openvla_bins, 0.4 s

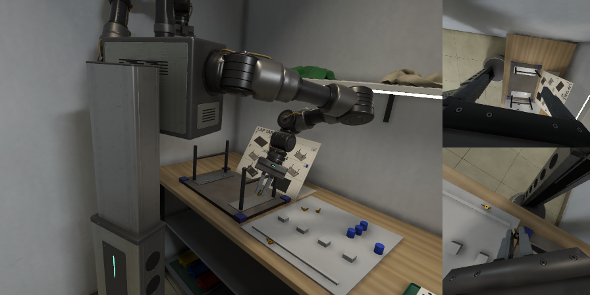R 146 165 967, -42 91 -5, -91 -41 10, 12. L -196 -463 1259, -7 96 28, 83 -10 55, 110. Base. Camera 573, 6 -96 -29

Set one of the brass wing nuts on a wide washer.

58 93 154 120 79 121 0 128 128 128 128 128 128 255 128 128 128
